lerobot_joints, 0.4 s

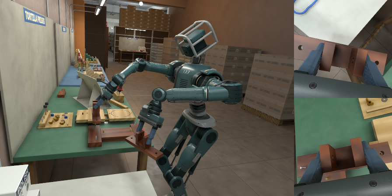R joints 99 2 -114 59 -108 55 69, 684 -1 985, 64 0 -77, 0 -100 0, 62. L joints 115 72 -122 105 -105 69 65, 496 423 970, 35 18 -92, 48 -88 1, 62. Torso joints 396. Base. Camera 735 1142 1387, -31 -91 -29, -95 29 8
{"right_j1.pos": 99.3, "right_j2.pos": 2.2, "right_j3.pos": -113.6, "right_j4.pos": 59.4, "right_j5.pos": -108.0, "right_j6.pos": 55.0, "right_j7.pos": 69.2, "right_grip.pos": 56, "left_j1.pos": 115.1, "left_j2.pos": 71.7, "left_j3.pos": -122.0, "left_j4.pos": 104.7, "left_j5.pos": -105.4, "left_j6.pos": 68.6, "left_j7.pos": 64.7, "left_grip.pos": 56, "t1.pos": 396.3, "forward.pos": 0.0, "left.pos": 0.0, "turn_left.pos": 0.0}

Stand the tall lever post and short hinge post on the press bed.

{"right_j1.pos": 99.4, "right_j2.pos": 2.3, "right_j3.pos": -113.6, "right_j4.pos": 59.6, "right_j5.pos": -108.0, "right_j6.pos": 55.0, "right_j7.pos": 69.3, "right_grip.pos": 45, "left_j1.pos": 115.2, "left_j2.pos": 71.8, "left_j3.pos": -121.9, "left_j4.pos": 104.8, "left_j5.pos": -105.4, "left_j6.pos": 68.7, "left_j7.pos": 64.7, "left_grip.pos": 45, "t1.pos": 396.5, "forward.pos": 0.3, "left.pos": 34.9, "turn_left.pos": 0.1}
